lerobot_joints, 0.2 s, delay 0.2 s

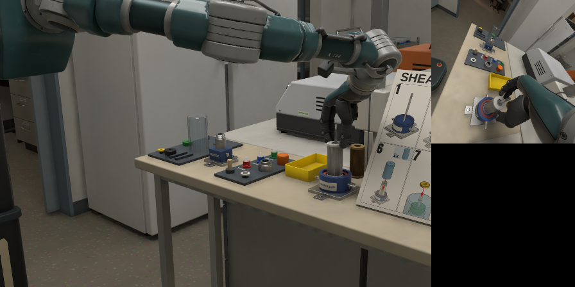R joints 63 71 -72 62 124 -75 -86, 508 -454 121, -3 2 -100, 39 92 1, 33, tips 15 23 124, 24 72 125, 7 71 125, -10 43 56, -22 42 51. Torso joints 836. Base. Camera -475 -1179 462, 63 72 -27, 74 -67 -4
{"j1.pos": 62.7, "j2.pos": 70.8, "j3.pos": -72.0, "j4.pos": 61.8, "j5.pos": 124.0, "j6.pos": -74.6, "j7.pos": -85.6, "grip.pos": 34, "thumb_x.pos": 14.6, "thumb_y.pos": 23.4, "thumb_z.pos": 124.0, "index_x.pos": 23.7, "index_y.pos": 71.8, "index_z.pos": 125.2, "middle_x.pos": 6.6, "middle_y.pos": 70.9, "middle_z.pos": 124.9, "ring_x.pos": -10.1, "ring_y.pos": 42.5, "ring_z.pos": 56.0, "little_x.pos": -22.0, "little_y.pos": 42.2, "little_z.pos": 50.7, "t1.pos": 835.6, "forward.pos": 0.0, "left.pos": 0.0, "turn_left.pos": 0.0}

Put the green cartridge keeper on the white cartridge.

{"j1.pos": 71.0, "j2.pos": 76.0, "j3.pos": -72.6, "j4.pos": 75.8, "j5.pos": 120.7, "j6.pos": -74.0, "j7.pos": -70.9, "grip.pos": 40, "thumb_x.pos": 14.6, "thumb_y.pos": 19.6, "thumb_z.pos": 124.0, "index_x.pos": 23.7, "index_y.pos": 73.6, "index_z.pos": 125.1, "middle_x.pos": 6.6, "middle_y.pos": 73.6, "middle_z.pos": 124.9, "ring_x.pos": -10.0, "ring_y.pos": 40.2, "ring_z.pos": 61.8, "little_x.pos": -21.0, "little_y.pos": 39.5, "little_z.pos": 55.8, "t1.pos": 835.8, "forward.pos": -0.1, "left.pos": -0.2, "turn_left.pos": 0.0}
